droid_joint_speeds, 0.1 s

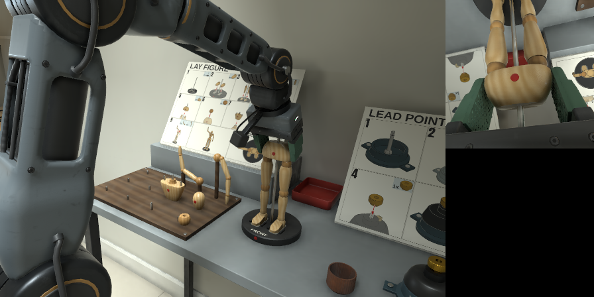R joints 2 5 104 4 46 -8, 535 -5 186, 43 3 -90, -8 100 0, 67. Torso joints 328. Base. Camera -28 -338 387, 72 63 -31, 67 -75 3

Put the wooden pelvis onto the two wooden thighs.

[0.00, 0.01, 0.02, 0.00, -0.03, -0.01, 0.39, -0.001, 0.000, 0.000, 0.00]
